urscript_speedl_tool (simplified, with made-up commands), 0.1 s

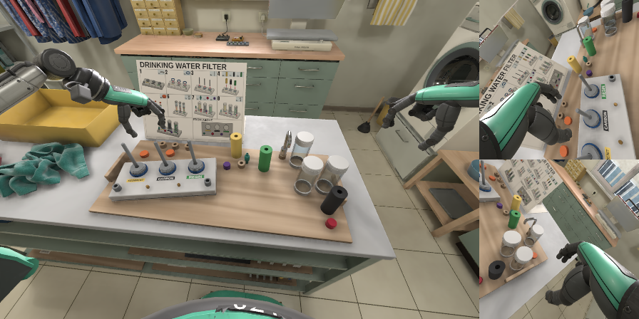R 380 269 328, -1 100 2, -39 -2 92, 68, tips 15 5 124, 24 89 125, 6 89 125, -10 40 66, -22 39 60. L -275 333 432, 0 100 0, -79 0 -61, 64, tips 15 -10 124, 23 -90 125, 6 -88 125, -10 -40 66, -22 -39 60. Base. Head 7 45. Camera 1391, 0 74 68, 100 1 0

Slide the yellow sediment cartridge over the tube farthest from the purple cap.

right: speedl(in_tool([0.000, 0.000, 0.000, 0.00, 0.00, 0.00]), a=5)
right: rq_move(73)
right: set_thumb([0.000, 0.000, 0.000])
right: set_index([0.000, 0.000, 0.000])
right: set_middle([0.000, 0.000, 0.000])
right: set_ring([0.000, 0.000, 0.000])
right: set_little([0.000, 0.000, 0.000])
left: speedl(in_tool([0.095, -0.220, 0.005, 0.01, -0.02, -0.22]), a=5)
left: rq_move(98)
left: set_thumb([0.005, -0.041, -0.001])
left: set_index([0.000, -0.025, -0.001])
left: set_middle([0.000, -0.017, 0.000])
left: set_ring([0.000, 0.000, 0.000])
left: set_little([0.004, 0.000, -0.010])
set_base([0.000, 0.000, 0.00])
set_head([0.00, 0.00])
